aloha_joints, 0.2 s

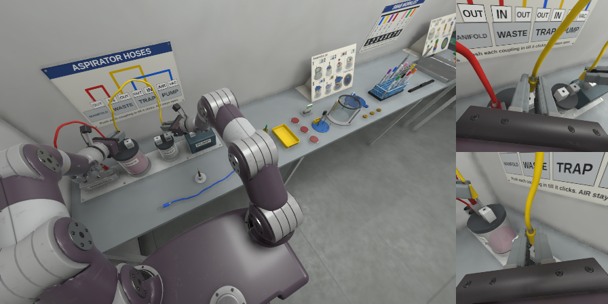R joints -3 48 25 76 122 47 29, 658 -22 239, 65 65 -39, 70 -71 0, 14. L joints 11 33 35 80 123 45 28, 654 165 283, 80 -46 -39, -50 -87 -1, 15. Torso joints 850. Base. Camera 8 -32 864, 50 -25 -83, -45 -89 0
[0.187, 0.578, 0.615, 1.390, 2.148, 0.794, 0.486, 0.15, -0.049, 0.843, 0.435, 1.321, 2.131, 0.814, 0.497, 0.15, 0.850, 0.000, 0.000, 0.000]

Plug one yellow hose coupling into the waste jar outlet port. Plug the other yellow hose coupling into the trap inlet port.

[0.181, 0.588, 0.628, 1.385, 2.169, 0.801, 0.464, 0.00, -0.053, 0.859, 0.443, 1.312, 2.147, 0.819, 0.480, 0.00, 0.850, 0.000, 0.000, 0.000]
